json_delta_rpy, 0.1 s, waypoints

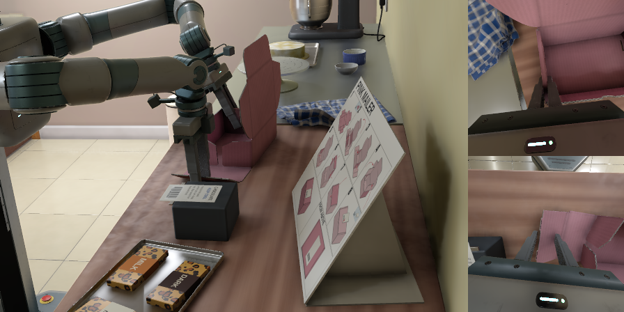R 635 -169 27, 1 7 -100, 11 99 7, 46. L 648 194 34, 42 -4 -91, -12 -99 -1, 9. Base. Camera 1026 -1435 619, -22 90 -38, 98 21 -6

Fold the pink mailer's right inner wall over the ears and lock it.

{"right": {"position": {"x": 4.9, "y": 19.9, "z": 16.2}, "rotation": {"roll": -0.3, "pitch": -0.3, "yaw": -0.1}, "grip": 0.20}, "left": {"position": {"x": -1.5, "y": -2.4, "z": -8.0}, "rotation": {"roll": -0.1, "pitch": 0.6, "yaw": -0.1}, "grip": 0.00}, "base": {"forward": -0.1, "left": -0.2, "turn_left": 0.0}}
